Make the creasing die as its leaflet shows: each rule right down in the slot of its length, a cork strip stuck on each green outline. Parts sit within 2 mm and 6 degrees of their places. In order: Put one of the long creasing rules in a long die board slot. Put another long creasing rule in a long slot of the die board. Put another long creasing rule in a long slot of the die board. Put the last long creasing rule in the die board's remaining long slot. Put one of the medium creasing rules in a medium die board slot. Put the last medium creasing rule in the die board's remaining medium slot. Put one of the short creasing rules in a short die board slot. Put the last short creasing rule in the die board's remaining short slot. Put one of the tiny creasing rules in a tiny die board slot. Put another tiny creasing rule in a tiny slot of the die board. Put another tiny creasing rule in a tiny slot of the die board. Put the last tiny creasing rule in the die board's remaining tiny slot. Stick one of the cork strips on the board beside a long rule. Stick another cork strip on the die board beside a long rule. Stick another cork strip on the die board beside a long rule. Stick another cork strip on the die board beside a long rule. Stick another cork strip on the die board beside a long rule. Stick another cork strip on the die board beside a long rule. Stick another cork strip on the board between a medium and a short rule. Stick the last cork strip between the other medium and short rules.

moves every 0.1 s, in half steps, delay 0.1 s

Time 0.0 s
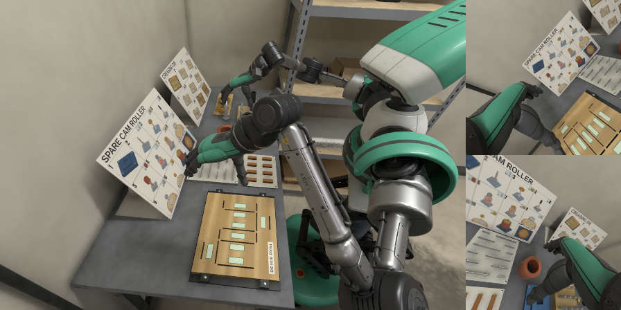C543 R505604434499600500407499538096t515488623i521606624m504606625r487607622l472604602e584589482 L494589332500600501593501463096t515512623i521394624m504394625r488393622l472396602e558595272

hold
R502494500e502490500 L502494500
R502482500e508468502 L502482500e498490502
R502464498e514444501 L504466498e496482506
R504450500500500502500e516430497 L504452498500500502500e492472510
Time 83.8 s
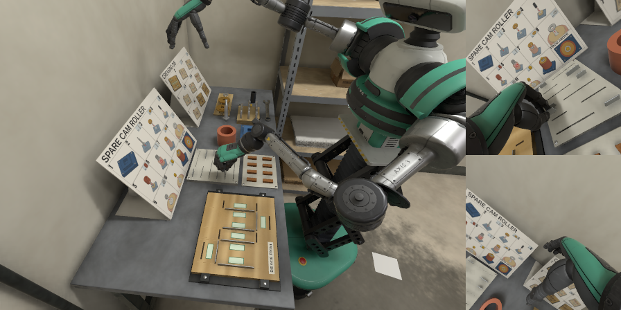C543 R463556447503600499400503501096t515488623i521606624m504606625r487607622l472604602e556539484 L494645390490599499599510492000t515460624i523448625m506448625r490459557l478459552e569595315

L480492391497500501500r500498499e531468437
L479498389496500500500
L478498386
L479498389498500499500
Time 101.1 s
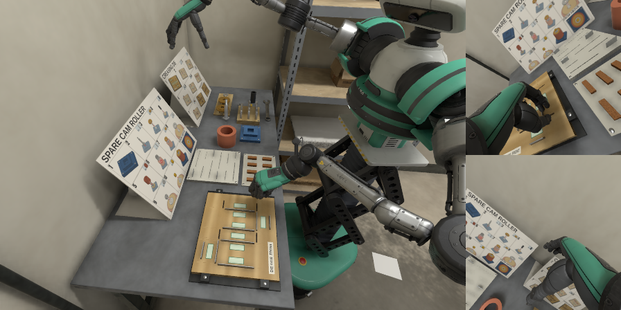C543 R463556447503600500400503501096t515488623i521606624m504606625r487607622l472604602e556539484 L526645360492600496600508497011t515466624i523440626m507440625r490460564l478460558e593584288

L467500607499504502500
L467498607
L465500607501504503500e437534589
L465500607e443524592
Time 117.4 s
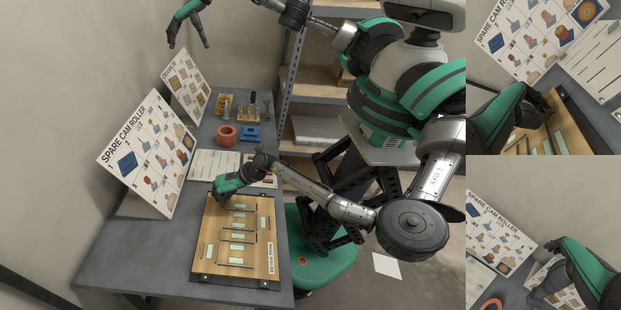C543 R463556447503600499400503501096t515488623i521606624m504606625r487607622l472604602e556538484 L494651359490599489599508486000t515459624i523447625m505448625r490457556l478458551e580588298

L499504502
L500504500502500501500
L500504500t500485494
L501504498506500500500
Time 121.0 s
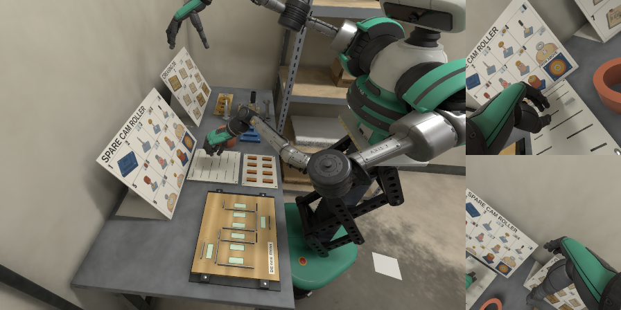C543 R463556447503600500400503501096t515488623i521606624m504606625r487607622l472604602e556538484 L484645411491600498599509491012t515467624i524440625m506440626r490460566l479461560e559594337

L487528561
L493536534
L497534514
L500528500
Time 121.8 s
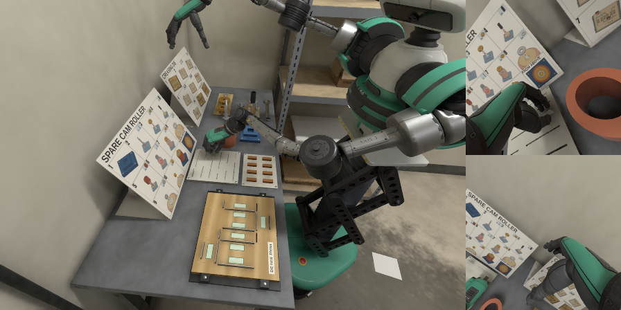C543 R463556447503600499400503501096t515488623i521606624m504606625r487607622l472604602e556538484 L482654425490599498599510492012t515467624i524440625m506440626r490460566l478461560e559596353

hold
hold
L500504500500498500500t500495500i500504500m501506499
L498508499
Lt500495500i500505500m500505500
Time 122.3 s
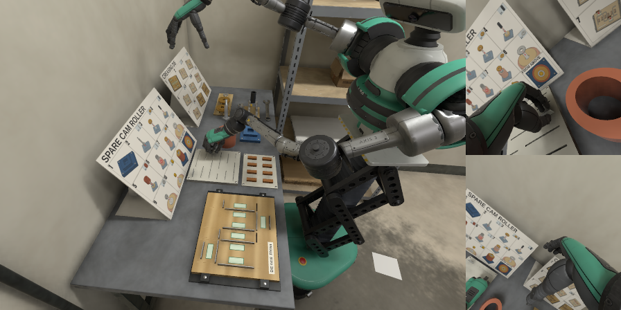C543 R463556447503600499400503501096t515488623i521606624m504606625r487607622l472604602e556538484 L482655425490599498599510493007t515464624i524442625m506443625r490460566l478461560e560596353

Lt500496500i500505500m500505500
Lt500496500i500505500
Lt500497499i499501499m500501499
Lt501490496i498503498m499503498r500499498l500499498
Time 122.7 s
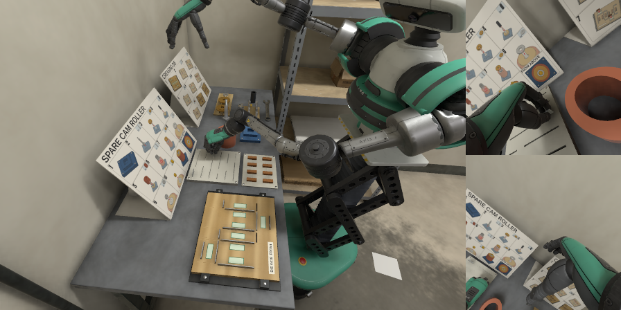C543 R463556447503600499400503501096t515488623i521606624m504606625r487607622l472604602e556538484 L482655425490599498599510493000t515461625i524447626m507447626r490460566l478461560e560596354

Lt502484493i498505497m499506496r500500497l501500497
Lt502484493i499507497m499508496r500500497l501499497
Lt502485494r500500497l501499497
Lr500500497
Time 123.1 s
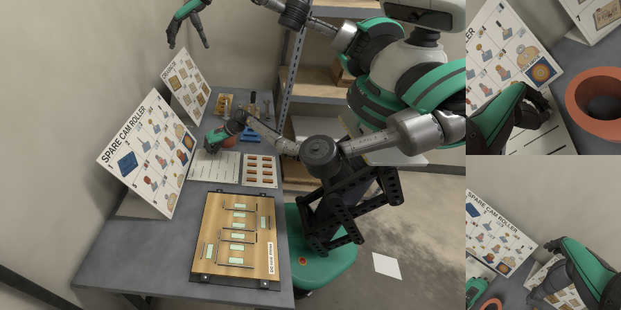C543 R463556447503600499400503501096t515488623i521606624m504606625r487607622l472604602e556538484 L482655425490599498599510493000t515459624i523447625m506447625r490460563l479461557e560596354

Lr500500497l500500498
L500496500r500500497l500500498
L500492500
L500488500r500499498l500499498
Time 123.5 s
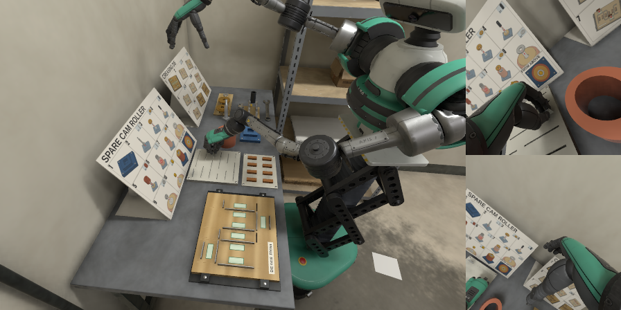C543 R463556447503600499400503501096t515488623i521606624m504606625r487607622l472604602e556538484 L482655425490599498599510493000t515459624i524447625m506447625r490460559l479460554e560596354

L501484498
L501480498e493488491
L504468491r499499499l500499499
L510452480
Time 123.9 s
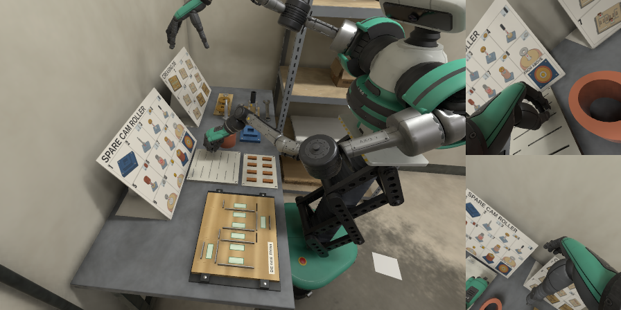C543 R463556447503600499400503501096t515488623i521606624m504606625r487607622l472604602e556538484 L482652424490599498599510493000t515459624i524447625m506447625r490459558l479459552e559595353

L519450456
L530464428498500499500r500499499l500500499
L540482404
L546494393496500499500e528500391
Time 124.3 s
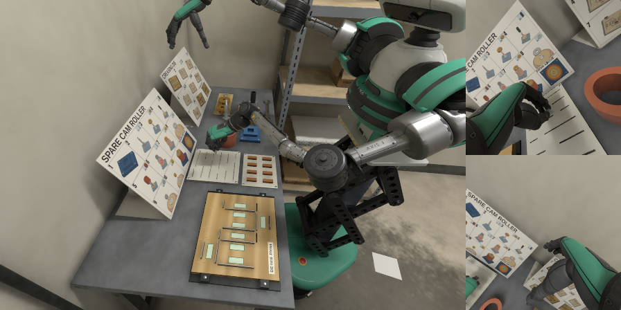C543 R463556447503600499400503501096t515488623i521606624m504606625r487607622l472604602e556538484 L486643414490599497599510493000t515459624i524447625m506447625r490458556l478458551e559594342

L546498391e534494391
L546502391496500499500e541490396
L546502391496500499500
L547500390496500499500
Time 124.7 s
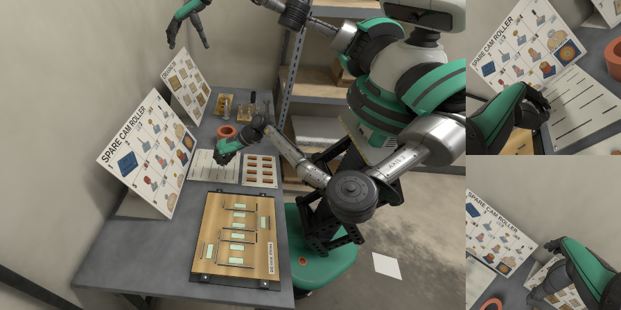C543 R463556447503600499400503501096t515488623i521606624m504606625r487607622l472604602e556539484 L494643395489599496599511493000t515459624i524447625m506447625r490458556l478458551e565594320

L547500390496500499500
L547502390
L547502390496500499500e569460415
L545500391e572450421
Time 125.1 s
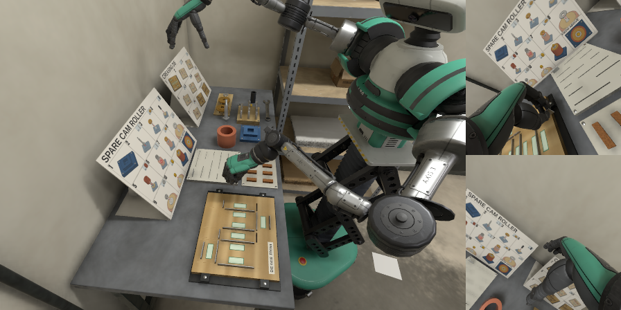C543 R463556447503600499400503501096t515488623i521606624m504606625r487607622l472604602e556539484 L504643370489599493599511492000t515459624i524447625m506447625r490458556l478458551e578590301

L546500391496500499500
L546500391496500499500
L546500393
L542500396498500499500
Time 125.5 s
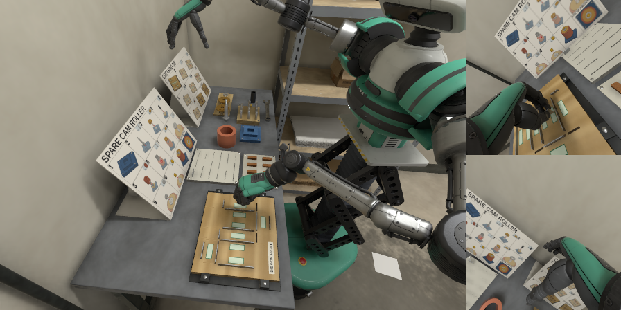C543 R463556447503600499400503501096t515488623i521606624m504606625r487607622l472604602e556538484 L512643351489599491599510492000t515459624i524447625m506447625r490458556l478458551e593580286

L537506409498500499500
L531516426
L521526450498500499500
L511530472
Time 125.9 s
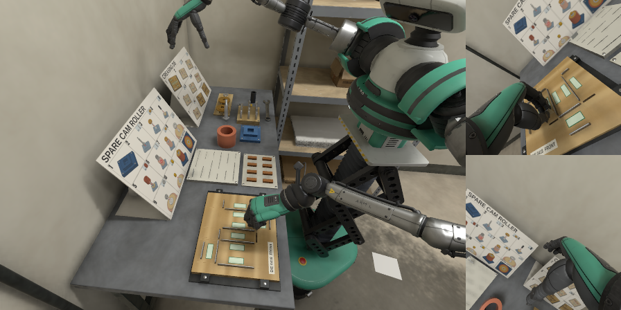C543 R463556447503600499400503501096t515488623i521606624m504606625r487607622l472604602e556538484 L521645331489599490599510492000t515459624i524447625m506447625r490458556l478458551e607569279

L504528491
L501522498
L502514501
hold
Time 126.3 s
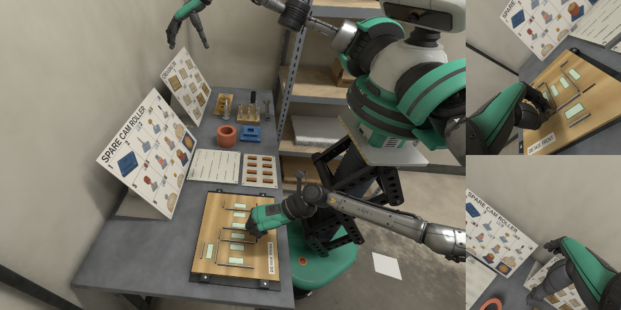C543 R463556447503600499400503501096t515488623i521606624m504606625r487607622l472604602e556538484 L521650329489599489599510491000t515459624i524447625m506447625r490458556l478458551e608569279

hold
L500500500
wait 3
Lt501486495m499508496
hold
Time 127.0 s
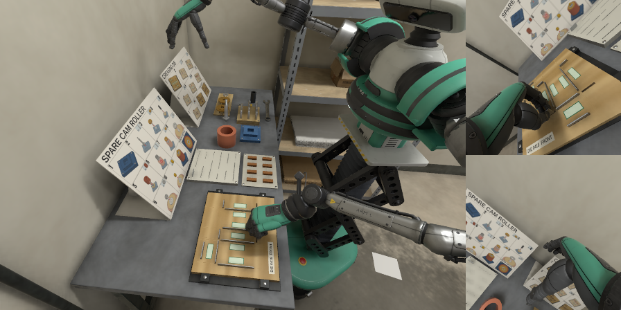C543 R463556447503600499400503501096t515488623i521606624m504606625r487607622l472604602e556538484 L521651329489599489599510492000t515459624i524447625m506447625r490458556l478458551e608570279

hold
L500500500502502501500
L498502499501504503500
L498504499
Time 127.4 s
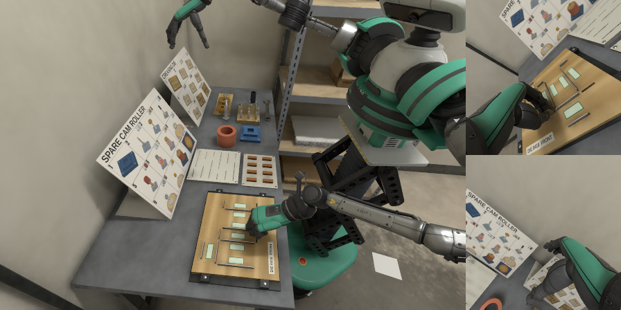C543 R463556447503600499400503501096t515488623i521606624m504606625r487607622l472604602e556538484 L521651329489599489599510491000t515459624i524447625m505447625r490458556l478458551e608569279

L498506499
hold
L499504502
L499504502
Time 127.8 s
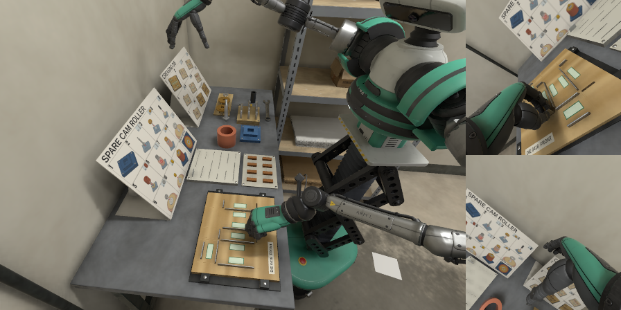C543 R463556447503600499400503501096t515488623i521606624m504606625r487607622l472604602e556538484 L521652329488599490599511490000t515459624i524447625m505447625r490458556l478458551e608570279

L501504503503500499500
L502504501506500500500
L501504498509500499500
hold
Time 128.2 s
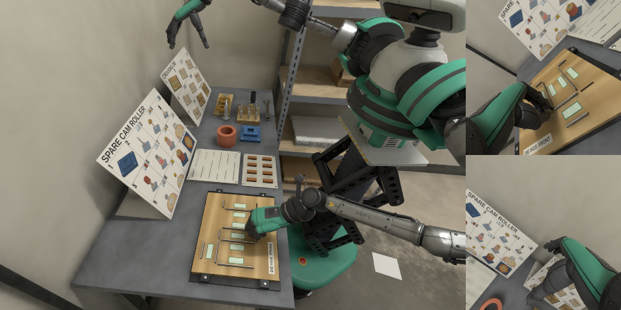C543 R463556447503600499400503501096t515488623i521606624m504606625r487607622l472604602e556538484 L521652329488599491599511490000t515459624i524447625m505447625r490458556l478458551e608570279

hold
hold
L501502498504500500500
L500502496509500499500
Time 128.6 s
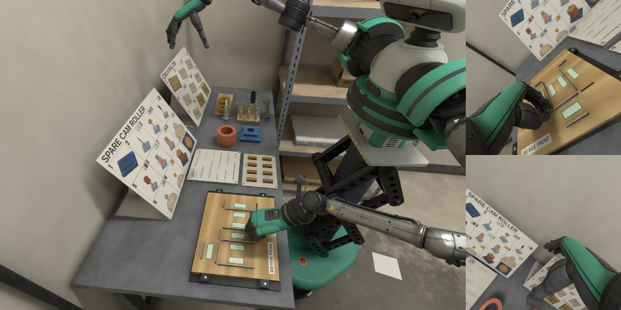C543 R463556447503600499400503501096t515488623i521606624m504606625r487607622l472604602e556538484 L521653329488599494599511490000t515459624i524447625m505447625r490458556l478458551e608570279

L501504496
L501502498
hold
hold
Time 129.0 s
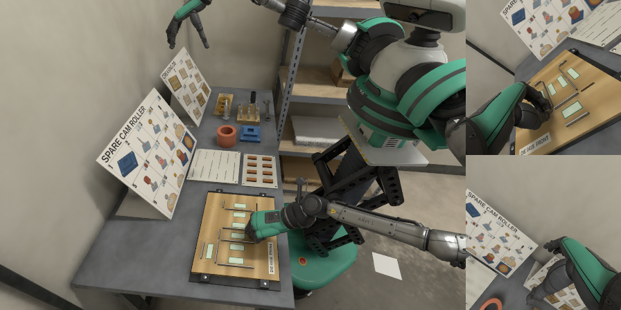C543 R463556447503600499400503501096t515488623i521606624m504606625r487607622l472604602e556538484 L521654329489599498599511491000t515459624i524447625m505447625r490458556l478458551e609569279

Lt500489496i498505498m500506497
Lt500496499i499502499m500502499
Lt500501500i500499500m500499500
Lt500501500i501499500m500499500
